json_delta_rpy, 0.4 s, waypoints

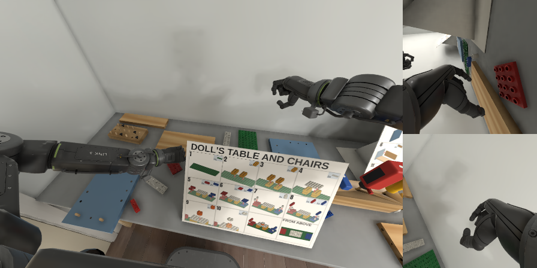R 563 -180 1077, 44 25 -87, 75 43 50, 11, tips 15 23 90, 14 56 92, 5 37 62, -8 34 56, -18 33 50. L 492 146 819, 78 -5 -62, 2 100 -5, 39, tips 13 -1 105, 18 -77 105, 5 -29 64, -8 -28 57, -17 -29 51. Base. Camera 132 10 1344, 68 8 -73, 12 -99 0

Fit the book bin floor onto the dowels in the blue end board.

{"right": {"grip": 0.14, "thumb": {"thumb_x": 0.0, "thumb_y": 0.0, "thumb_z": 0.4}, "index": {"index_x": 0.1, "index_y": 0.1, "index_z": 0.1}, "middle": {"middle_x": 0.0, "middle_y": 0.0, "middle_z": 0.1}, "ring": {"ring_x": -0.1, "ring_y": 0.1, "ring_z": -0.6}, "little": {"little_x": 0.4, "little_y": 0.2, "little_z": -0.7}}, "left": {"position": {"x": 5.9, "y": -1.0, "z": -41.7}, "rotation": {"roll": 0.1, "pitch": -0.4, "yaw": 0.5}, "thumb": {"thumb_x": 0.0, "thumb_y": -0.1, "thumb_z": 0.0}, "index": {"index_x": 0.0, "index_y": -0.2, "index_z": 0.0}, "ring": {"ring_x": -0.2, "ring_y": 0.2, "ring_z": -0.1}, "little": {"little_x": 0.6, "little_y": -0.1, "little_z": 0.0}}}
